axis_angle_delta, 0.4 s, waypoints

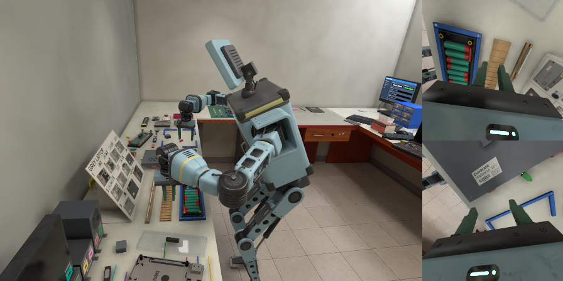R 412 -307 907, 0 0 -100, 96 -27 0, 71. L 485 297 886, 0 0 -100, 100 1 0, 24. Base. Camera 418 1198 1530, -10 -92 -39, -99 10 4

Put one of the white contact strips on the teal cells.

right position: 0.0 0.0 0.0
left position: 8.4 0.7 -1.4; rotation: 0.95 0.30 0.01 0.3; gripper: 3.0
base: 0.0 0.0 0.0
